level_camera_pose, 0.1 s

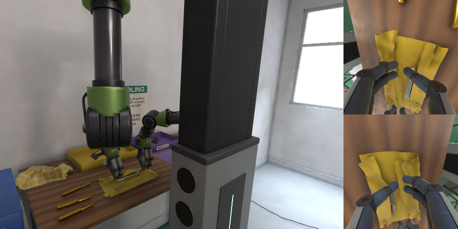R -117 452 915, 6 97 -23, 67 -21 -71, 8, tips 0 -13 145, 12 12 146, -12 12 146. L -226 452 814, 22 97 -9, -63 22 74, 10, tips 0 13 144, 12 -14 146, -12 -14 146. Base. Camera 1344, 1 21 98, 100 -4 0
R471613479506597477567479429008t500500500i500500500m500500500 L443613454522597491437522574010t500500500i500500500m500500500 B500500500

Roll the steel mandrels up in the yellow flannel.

R461614480507596474567476429008i500500501 L442614463525596490437524574003t500499500i500501500m500501500
